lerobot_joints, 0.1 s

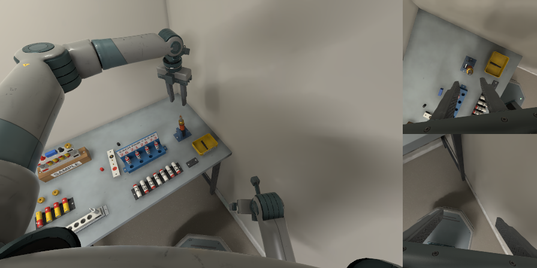R joints -20 3 -14 129 -4 -97 10, 328 -173 38, 21 1 -98, 5 -100 0, 128. L joints 84 26 -93 77 86 -83 -148, 706 162 278, 0 0 -100, -32 -95 0, 50. Torso joints 930. Base. Camera 128 7 826, 59 5 -81, 9 -100 0
{"right_j1.pos": -20.2, "right_j2.pos": 3.2, "right_j3.pos": -14.1, "right_j4.pos": 129.4, "right_j5.pos": -4.1, "right_j6.pos": -97.1, "right_j7.pos": 10.1, "right_grip.pos": 100, "left_j1.pos": 84.0, "left_j2.pos": 26.3, "left_j3.pos": -93.1, "left_j4.pos": 76.7, "left_j5.pos": 86.0, "left_j6.pos": -83.2, "left_j7.pos": -147.7, "left_grip.pos": 39, "t1.pos": 929.9, "forward.pos": 0.0, "left.pos": 0.0, "turn_left.pos": 0.0}

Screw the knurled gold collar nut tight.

{"done": true}
